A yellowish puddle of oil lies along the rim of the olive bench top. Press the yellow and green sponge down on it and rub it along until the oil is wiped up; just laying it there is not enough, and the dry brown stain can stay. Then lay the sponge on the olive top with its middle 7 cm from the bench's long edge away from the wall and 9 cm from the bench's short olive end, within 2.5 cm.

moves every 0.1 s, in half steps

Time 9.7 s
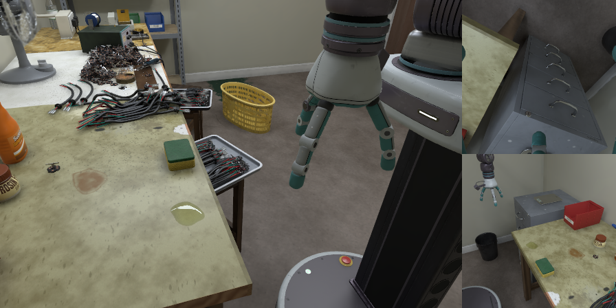C534 R529556327499600500528500404119t500431623i559534623m441534623e560459355

R500500502t500501500i499500500m501500500
R494502513t500511500i491495500m509495500
R487504529t500506502i493496503m507496503
R472510553t500515503i479488504m521488504
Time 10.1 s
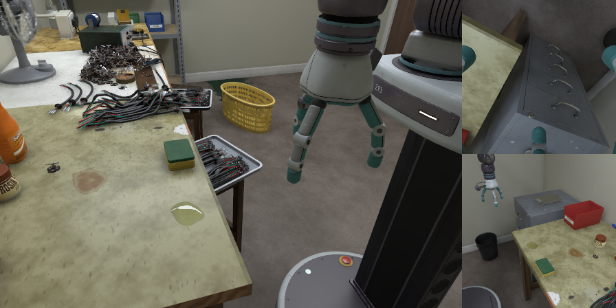C534 R527557330499600500528500404108t500439625i553530625m447530625e559459356

R456516578t500501499i498499499m502499499
R444522599i503502497m497502497
R440524612t500497498i506503497m494504497
R436526616t500502500i498499500m502499500
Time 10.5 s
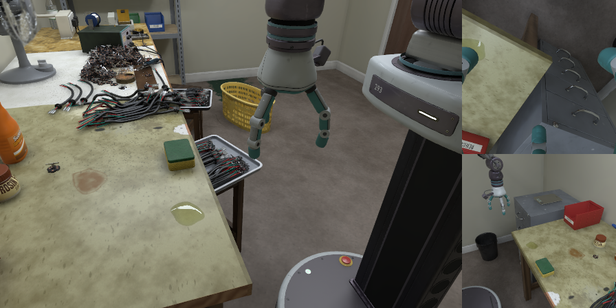C534 R516561350500600500528500404103t500441624i550529624m450529624e552460364

R435526618t500517501i478487500m522487500
R435526618t500501499i500500499m500500499
R435528618500502500500t500496499
R435530618
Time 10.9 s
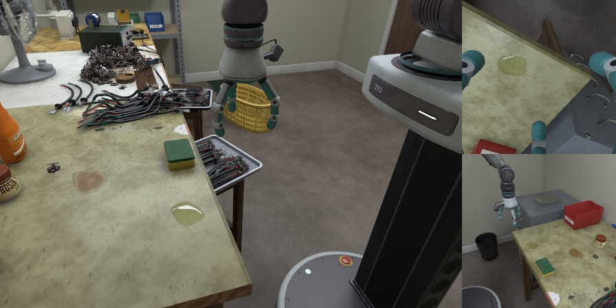C534 R503567374500600500527500404095t500444623i546527624m454527624e542465376

R434534617
R434538617
R436544614
R436550614
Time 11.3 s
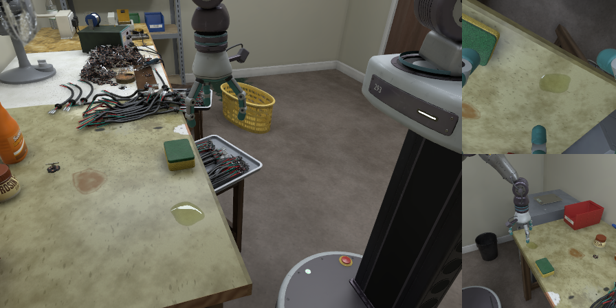C534 R490575397500600500527500404101t500442623i549528623m451528623e532476390

R438554612
R441556605
R445554596
R454546579500502502500
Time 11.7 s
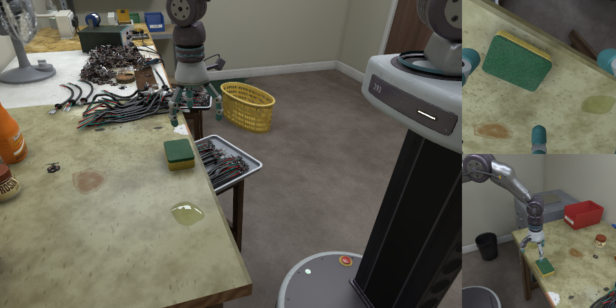C534 R479586418501600500527500404101t500442623i549528623m451529623e524494403

R467536558
R481522534
hold
hold
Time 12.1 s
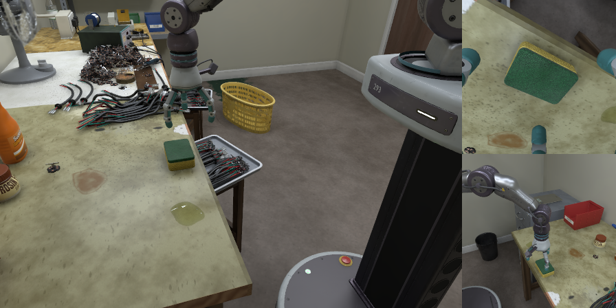C534 R475590424500600500526500404101t500442623i549528623m451529623e523504407

hold
hold
R500500498
R490514491500498502500
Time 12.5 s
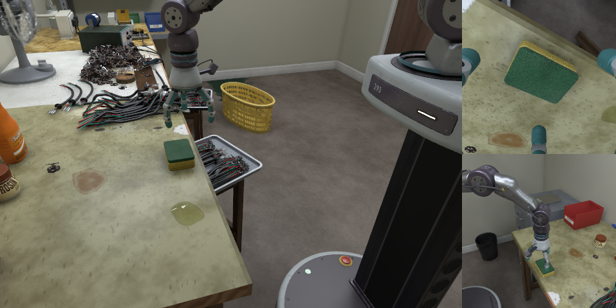C534 R475590423500600500526500404101t500442623i549528623m451529623e523504407

R481528485
R472546478501498504500
R469556475
R477558482501500504500
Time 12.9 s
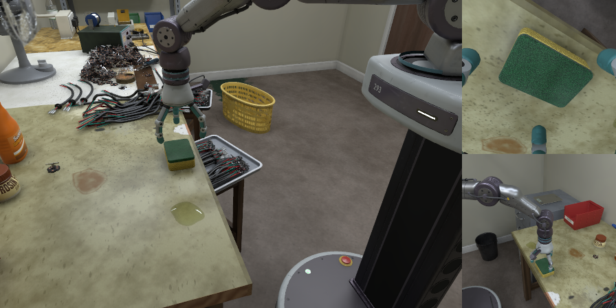C534 R469600419498600501527501404101t500442623i549528623m451529623e520515405

R486554490
R493548497
R498542500
R500526500
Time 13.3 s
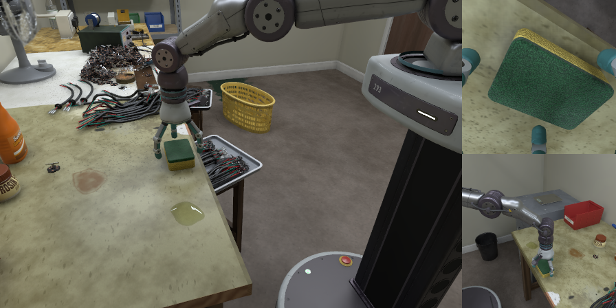C534 R468609418497600501527501404101t500442623i549528623m451529623e520528403

R502510500
hold
hold
hold
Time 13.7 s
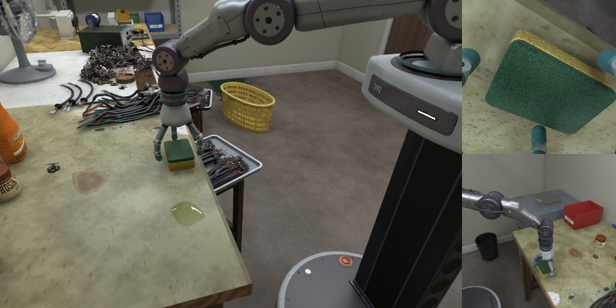C534 R468610418497600501527502404101t500442623i549528623m451529623e520529403

hold
hold
R502498502
hold
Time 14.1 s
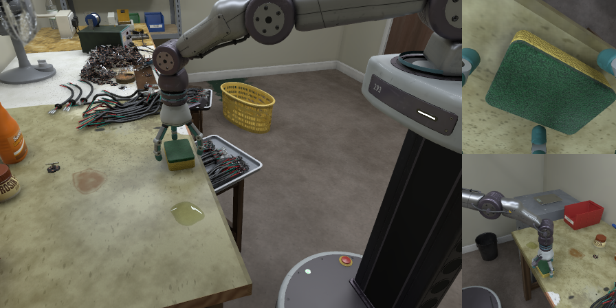C534 R468610418497600501527502404101t500442623i549528623m451529623e520529403

hold
hold
Rt500518501i486492501m514492501
Rt500524501i482490501m518490501
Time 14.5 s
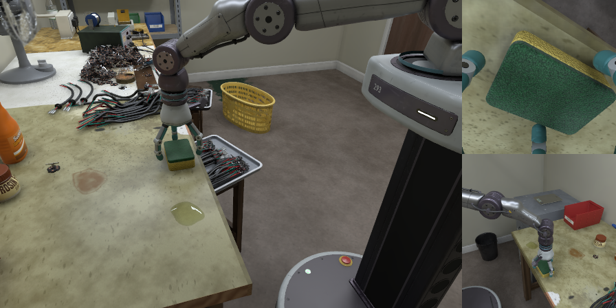C534 R468610418497600501527502404085t500452624i543525624m457525624e520529403

Rt500521500i482490500m518490500
Rt500512498i488493499m512493499
hold
Rt500505499
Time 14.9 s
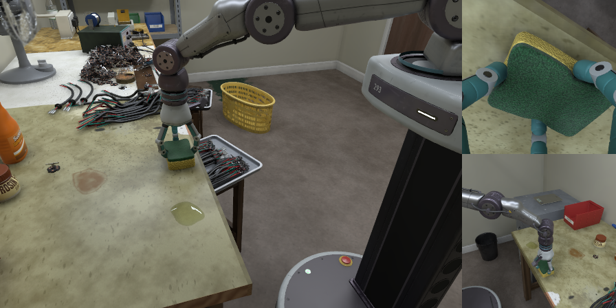C534 R468610418497600501527502404060t500465623i533519624m467519624e520529403

hold
hold
hold
R504484489
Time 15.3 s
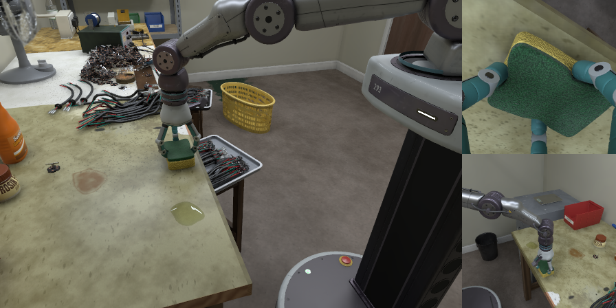C534 R468609418497600501527502404059t500465624i532519624m468519624e520529403

R508468474
R516452449
R522450423
R528462402
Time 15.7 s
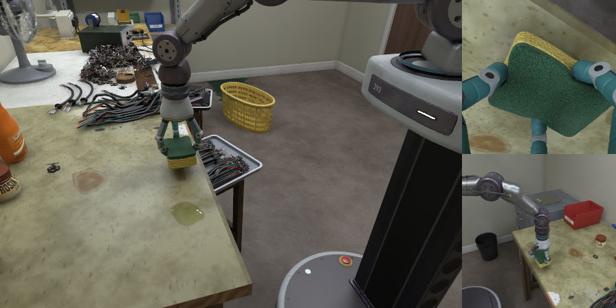C534 R470602409497600501527502404059t500466624i532519624m468519624e519512399

R530482391
R532496389
R530504391
R528514400
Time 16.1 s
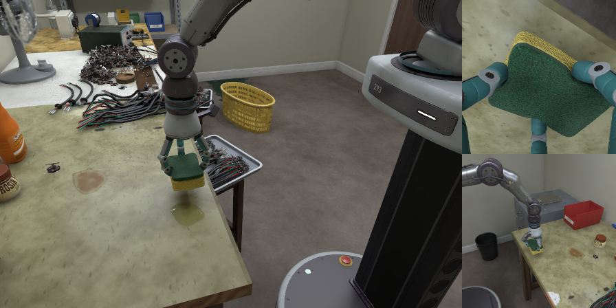C534 R476600384497600500527501404059t500466624i532519624m468518624e519503386

R524522411500502500500
R519526432
R514522453500500500500
R508514476
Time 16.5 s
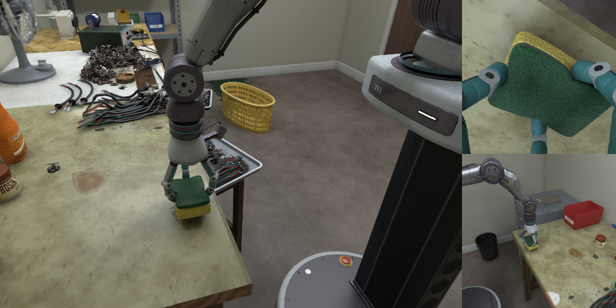C534 R480605371497600500527501404059t500466624i532519624m468518624e519504376

hold
hold
hold
hold
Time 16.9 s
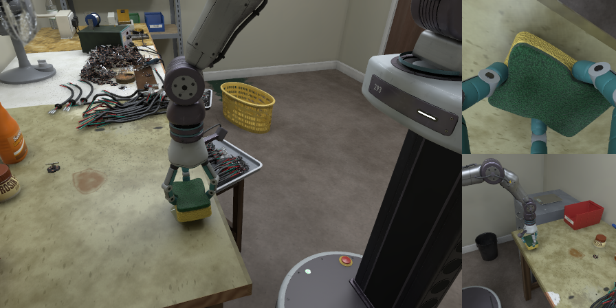C534 R480606371497600500527501404059t500466624i532519624m468518624e519505375

R502512502
R502526500
R503530495
R504524489
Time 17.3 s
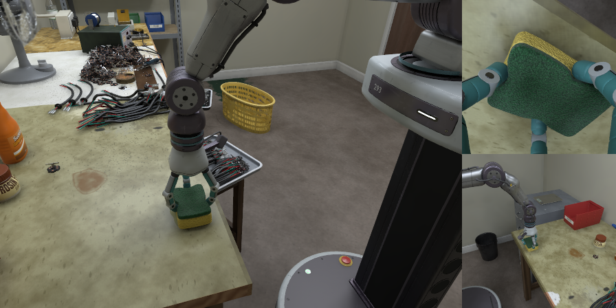C534 R480610370497600500527501404059t500466624i532518624m468518624e518508375

R509514472
R515506457500500500500
R512504463
R506502487
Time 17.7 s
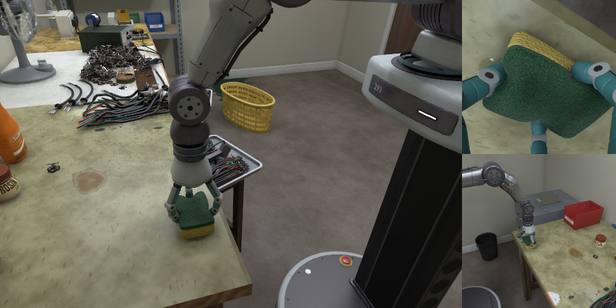C534 R482611363497600500527500404058t500465624i531518623m468518623e519509371

R495502521
R490502546
R484502562
R483502566
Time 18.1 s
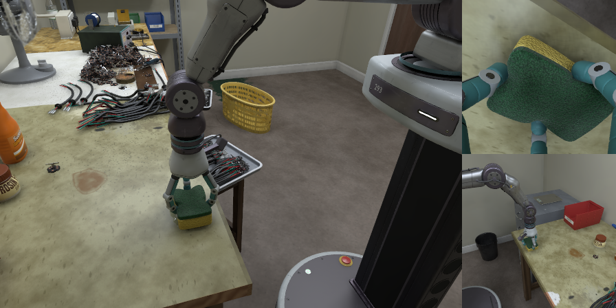C534 R479611372497600500527501404058t500466623i532518623m468518623e518510375

R478502563
R476502549
R475502518
R478502490
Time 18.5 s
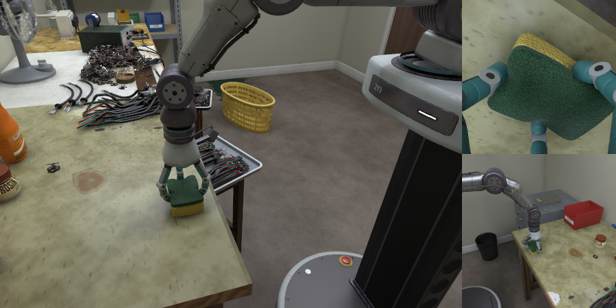C534 R475611378497600500527501404058t500466623i532518623m468518623e517513381

R491502461
R507502444
R515502435
R519502434
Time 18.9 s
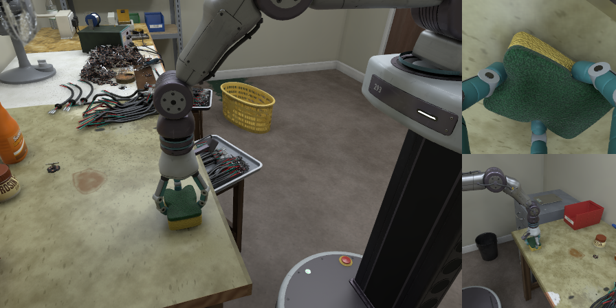C534 R476611368497600500527500404058t500465624i532518623m469518623e518514375

R518502440
R516502453
R509502472
R506502489
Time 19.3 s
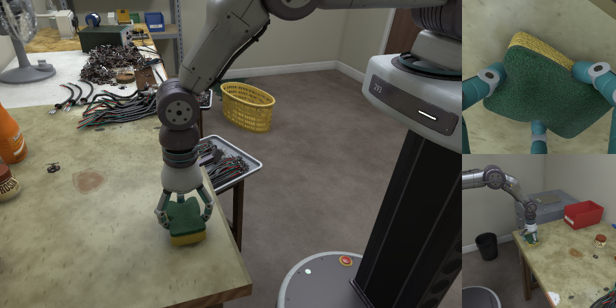C534 R478611359497600499527500404058t500465624i532518623m469518623e519513368

hold
hold
R502502500
R504492497
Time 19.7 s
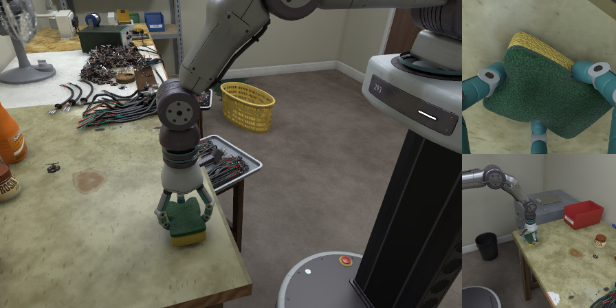C534 R478611359497600499527500404058t500465624i531518623m469518623e519512368

R507474493
R512462478500500500500
R522460460
R528476449
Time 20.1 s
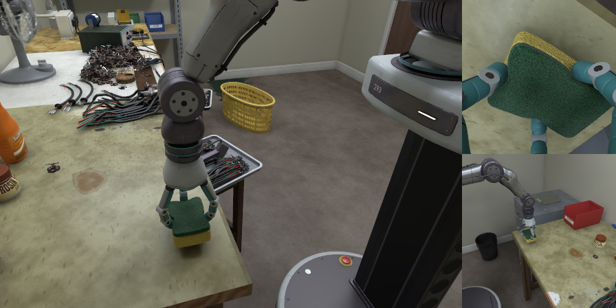C534 R481604353497600499527500404058t500466624i532518623m468518623e520506365

R526500451
R520522462
R514532475
R508528488
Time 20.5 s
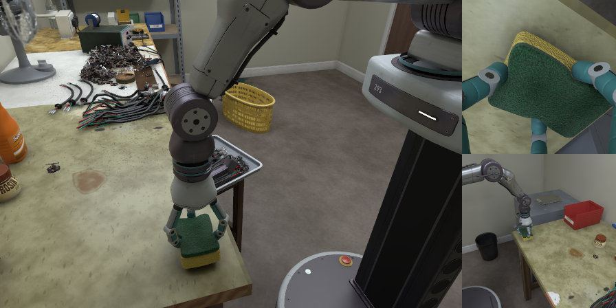C534 R484609346497600499527500404058t500466624i532518623m468518623e522508360

hold
hold
R502500502
hold
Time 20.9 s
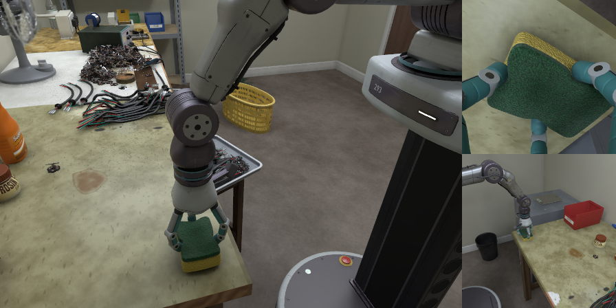C534 R485610346497600499527500404058t500466624i532518623m468518623e522509359

R500500502500500500500
R500500502
Rt500486499i510506499m490506499
R502498502t500471498i523513499m477513499
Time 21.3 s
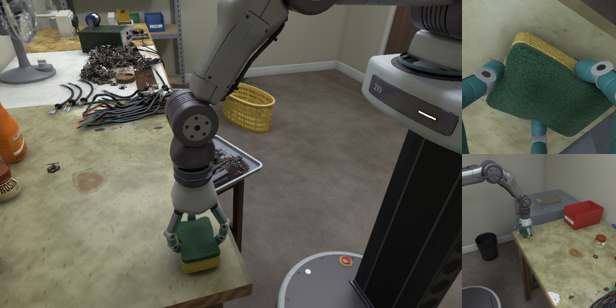C534 R485610346497600499527500404071t500458624i536521623m464521623e522509359

R502496502t500458494i534520495m466520495
R500494502t500474498i523513498m476514498
R500486502t500493500i509505499m491505499
R502474502i498499502m502499502
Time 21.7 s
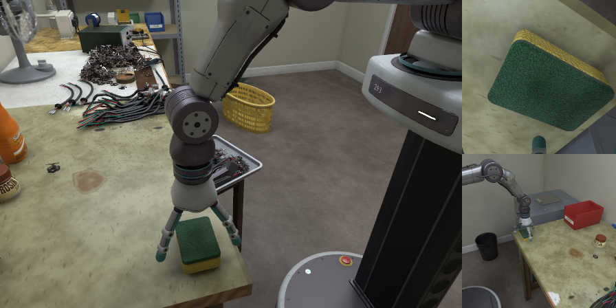C534 R485608346497600499527500404119t500428622i563536622m437536622e522508359

R502452502t500504502m504497502
R503428504t500502501
R505412503
R505406503
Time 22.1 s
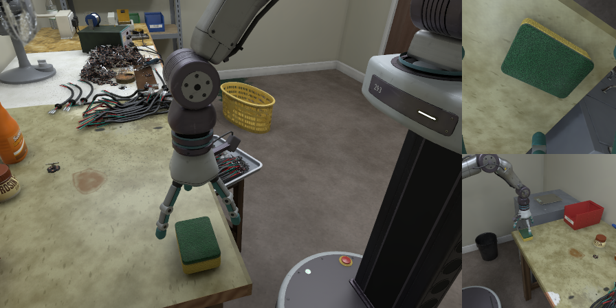C534 R485594346497600499527500404119t500431623i560535623m440535623e524497360

R505418503
R503438504
R502462502
R500482502
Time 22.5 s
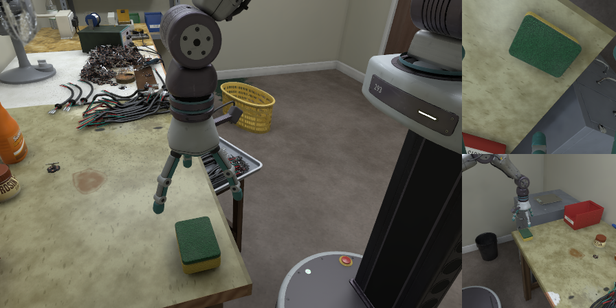C534 R485583346497600499527500404119t500431623i560535623m440535623e528488361

hold
hold
hold
hold
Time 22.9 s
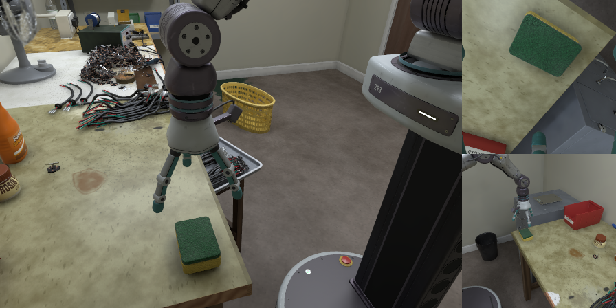C534 R485582346497600499527500404119t500431623i560535623m440535623e528487361

hold
hold
hold
hold
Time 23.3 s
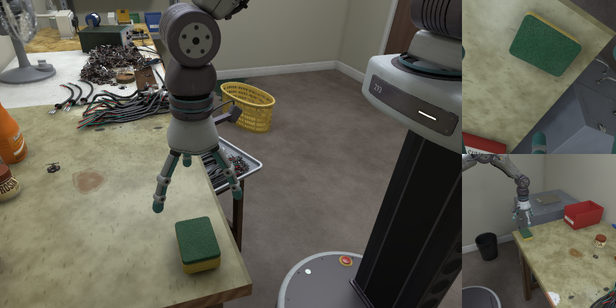C534 R485583346497600499527500404119t500431623i560535623m440535623e528487361

hold
hold
hold
hold
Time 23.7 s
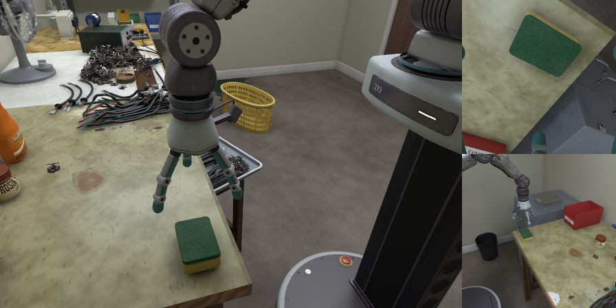C534 R485583346497600499527500404119t500431623i560535623m440535623e528488361

hold
hold
hold
hold
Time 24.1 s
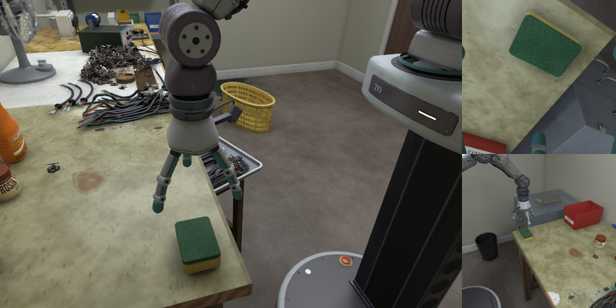C534 R485583346497600499527500404119t500431623i560535623m440535623e528488361

done
